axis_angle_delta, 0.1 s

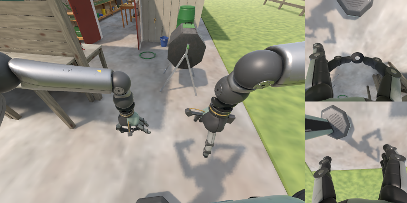R 349 -237 1182, 0 1 -100, 97 -26 -1, 126, tips 0 -75 145, 23 74 147, 0 74 147, -23 74 147. L 463 63 1071, 0 0 -100, -4 100 0, 26, tips 0 25 130, 23 -87 141, 0 -18 130, -23 -83 143. Base. Head -6 46. Camera 135 -13 1616, 69 -7 -72, -10 -99 0

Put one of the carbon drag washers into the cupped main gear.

right position: 0.1 0.2 0.0; rotation: -0.94 0.34 -0.09 0.1
left position: 0.1 0.1 -0.1; rotation: -0.92 0.38 -0.09 0.1; gripper: 1.1; thumb: 0.0 -0.5 -0.2; index: 0.0 -0.4 -0.2; middle: 0.0 0.7 -0.3; ring: 0.0 0.0 0.0
base: 3.8 3.8 6.8
